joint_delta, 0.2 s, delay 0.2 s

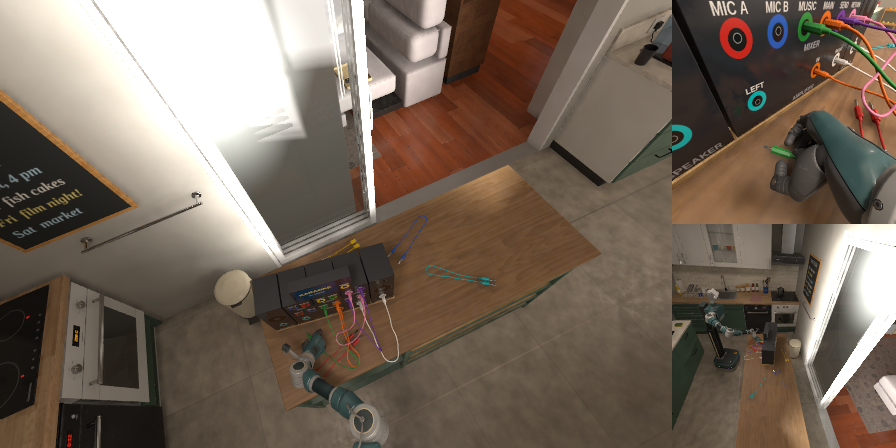R joints 77 26 -106 77 -151 63 -33, 715 -97 847, 47 30 -83, 55 -84 0, 13, tips 17 27 106, 17 67 108, 6 43 74, -10 40 66, -21 39 60. Torso joints 707. Base. Camera 392 -361 2213, 54 4 -84, -15 -98 -14

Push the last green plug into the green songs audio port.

R499501500501498499502492t500505500i500495500m500500500r500500500l500499500 B500500500
